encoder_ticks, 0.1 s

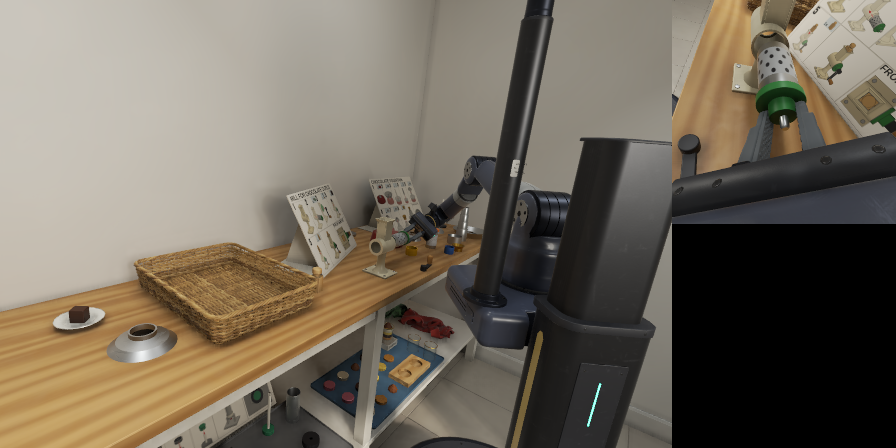R joints -5 84 37 54 101 11, 575 221 885, -52 76 -39, 51 64 57, 29. Torso joints 550. Base. Camera -786 473 1252, 97 2 -24, 4 -100 8
1995,3005,2467,2667,3195,2172,29,550,0,0,2048

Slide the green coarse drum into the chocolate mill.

1990,2992,2498,2668,3182,2159,0,550,0,0,2048
